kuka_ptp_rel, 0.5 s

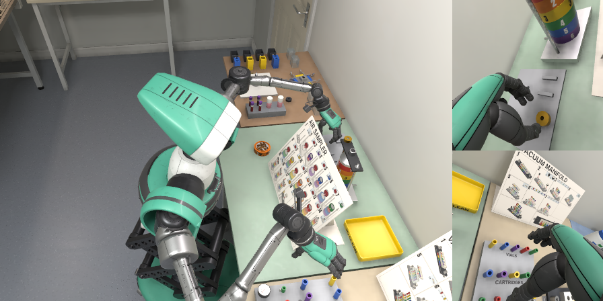R joints 87 60 -46 122 -110 101 -129, 475 -213 248, 0 0 -100, 100 0 0, 96, tips 15 -12 123, 21 106 124, 4 106 125, -13 107 122, -28 104 102. L joints 120 90 -114 88 110 -56 -34, 497 492 70, -1 0 -100, -90 44 1, 39, tips 15 -20 124, 24 -74 125, 6 -74 125, -10 -40 66, -22 -39 59. Torso joints 217. Base. Camera 336 -745 1188, -16 67 -72, 97 25 2

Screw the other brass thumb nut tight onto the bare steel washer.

R: PTP_REL {A1 0.04, A2 -0.10, A3 -0.04, A4 -0.04, A5 -0.05, A6 0.06, A7 0.02}
L: PTP_REL {A1 -3.02, A2 0.02, A3 -1.50, A4 -0.38, A5 1.58, A6 4.08, A7 -2.43}
L: GRIP(39.7)
